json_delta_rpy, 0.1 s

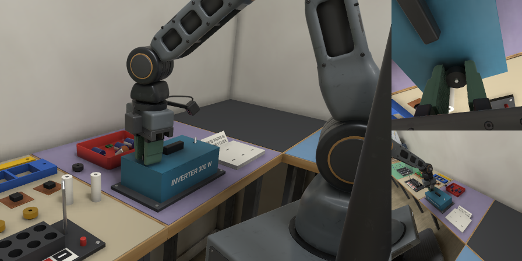R 387 195 91, 0 0 -100, -100 -8 0, 23. Base. Camera -208 537 378, 75 -58 -32, -59 -80 7

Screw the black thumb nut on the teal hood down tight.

{"arm": {"position": {"x": -0.2, "y": 0.5, "z": 0.0}, "rotation": {"roll": 0.2, "pitch": -0.2, "yaw": -6.4}, "grip": 0.00}}
